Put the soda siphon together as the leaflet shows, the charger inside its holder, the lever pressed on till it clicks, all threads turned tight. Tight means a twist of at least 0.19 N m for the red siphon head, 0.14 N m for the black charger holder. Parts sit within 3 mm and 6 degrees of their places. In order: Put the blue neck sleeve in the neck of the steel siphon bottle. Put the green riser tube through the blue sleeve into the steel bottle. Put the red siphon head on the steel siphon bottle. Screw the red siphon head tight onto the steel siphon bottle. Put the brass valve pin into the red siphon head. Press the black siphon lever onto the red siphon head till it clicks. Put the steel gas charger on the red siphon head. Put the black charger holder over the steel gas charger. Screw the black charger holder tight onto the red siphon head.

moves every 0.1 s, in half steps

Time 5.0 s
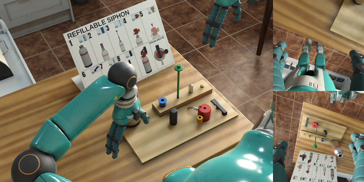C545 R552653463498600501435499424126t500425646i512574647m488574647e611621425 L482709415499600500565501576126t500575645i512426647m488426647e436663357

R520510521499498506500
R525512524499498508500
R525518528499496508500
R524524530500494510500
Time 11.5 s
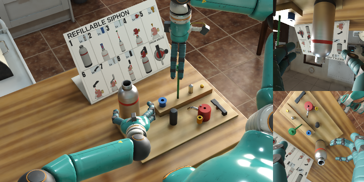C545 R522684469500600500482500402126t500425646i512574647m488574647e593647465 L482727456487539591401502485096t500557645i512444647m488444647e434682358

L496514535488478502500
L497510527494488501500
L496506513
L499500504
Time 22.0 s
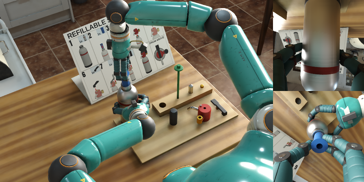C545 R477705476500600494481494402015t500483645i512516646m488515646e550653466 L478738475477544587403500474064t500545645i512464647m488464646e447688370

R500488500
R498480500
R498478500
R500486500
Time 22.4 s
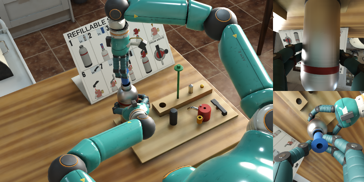C545 R477701477500600494481494402015t500483645i512516646m488515646e549652466 L478738475477544587403500474064t500545645i512464647m488464646e447688370

hold
hold
hold
R500510500502500502500
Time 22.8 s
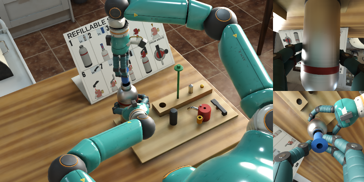C545 R477701477500600494481494402015t500483645i512516646m488515646e549652466 L478738475477544587403500474064t500545645i512464647m488464646e447688370

R500518500504500501500
R500518500e502496500
R500512500e500498500
R500510498e500502502
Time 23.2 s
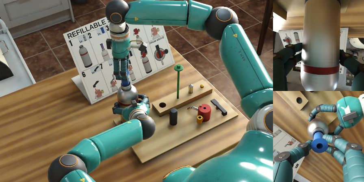C545 R477704477499600496481496402015t500483645i512516646m488515646e550652466 L478738475477544587403500474064t500545645i512464647m488464646e447688370

R500510500
R500508500
hold
L498500500
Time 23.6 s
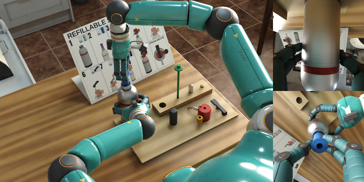C545 R477704477499600496481496402015t500483645i512516646m488515646e550652466 L478738475477544587403500474064t500545645i512464647m488464646e446688370

hold
hold
R498498500
R498488500
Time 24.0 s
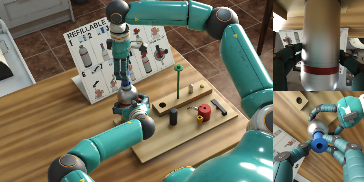C545 R477704477500600496481496402015t500483645i512516646m488515646e550652466 L478738475477544587403500474064t500545645i512464647m488464646e446688370

R500482500
R502480498
R502488498
hold
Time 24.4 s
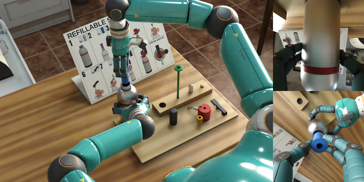C545 R477701476499600496481496402015t500483645i512516646m488515646e550651466 L478738475476544587403500474064t500545645i512464647m488464646e446688370

hold
R500508500500500498500
R500516498
R500518498
R500514500
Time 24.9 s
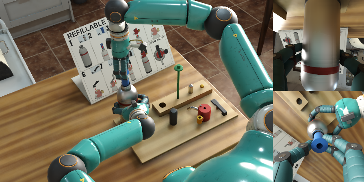C545 R477703476500600496481496402015t500483645i512516646m488515646e550652466 L478738475476544587403500474064t500545645i512464647m488464646e446688370

R500512500
R500510500
R500508500
hold
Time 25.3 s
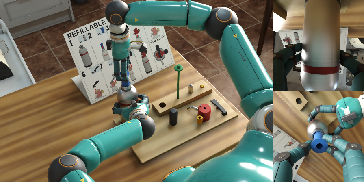C545 R477704476500600496481496402015t500483645i512516646m488515646e550652466 L478738475477544587403500474064t500545645i512464647m488464646e446688370

hold
R500498500
R500488500t500514495m500491497
R498480500
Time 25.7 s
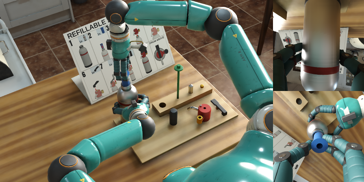C545 R477704476500600496481496402015t500483645i512516646m488515646e550652466 L478738475477544587403500474064t500545645i512464647m488464646e446688370

R498478500
R498488500
hold
hold
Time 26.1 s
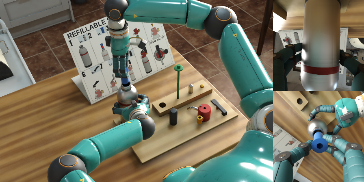C545 R477701476500600496481496402015t500484645i512516646m488515646e549651465 L478738475477544587403500474064t500545645i512464647m488464646e446688370

R500508500
R500516498500500502500
R500518500
R500512500
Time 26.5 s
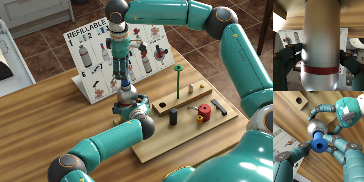C545 R477703476499600496481496402015t500484645i512516646m488515646e550652466 L478738475477544587403500474064t500545645i512464647m488464646e446688370

R500510500
R500510498
R500508500
R500508500
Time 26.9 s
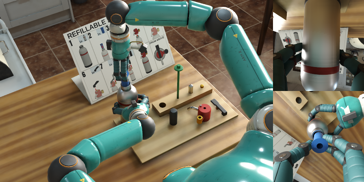C545 R477704476499600496481496402015t500484645i512516646m488515646e550652466 L478738475477544587403500474064t500545645i512464647m488464646e446688370

hold
hold
R498498500
R498488500
R500482500
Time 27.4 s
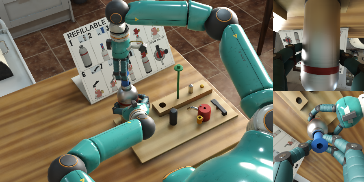C545 R477704476499600496481496402015t500484645i512516646m488515646e550652466 L478738475477544587403500474064t500545645i512464647m488464646e446688370

R502478500
hold
R500496500
hold
hold
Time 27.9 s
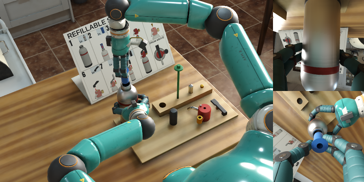C545 R477701476499600496481496402015t500484645i512516646m488515646e550651466 L478738475476544587403500474064t500545645i512464647m488464646e446688370

R500510502
R500518502
R500518502
R500512500
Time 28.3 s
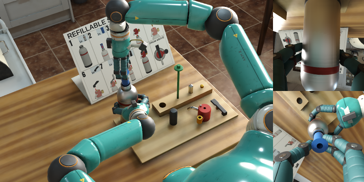C545 R477703477499600496481496402015t500484645i512516646m488515646e550652466 L478738475476544587403500474064t500545645i512464647m488464646e446688370

R500510500
R500510500
hold
hold
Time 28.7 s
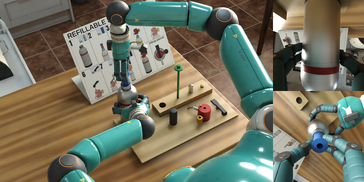C545 R477705477499600496481496402015t500484645i512516646m488515646e550653466 L478738475477544587403500474064t500545645i512464647m488464646e446688370

hold
R500514500
R500526500
R502530500
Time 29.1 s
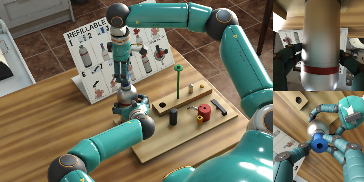C545 R477708477499600496481496402015t500484645i512516646m488515646e551654467 L478738475477544587403500474064t500545645i512464647m488464646e446688370

R502522500t500510496i500492497m500493497
R500514500t500503499i500497499m500498499
Rt500499500i500501500m500501500
R500504500t500498500i500502500m500502500
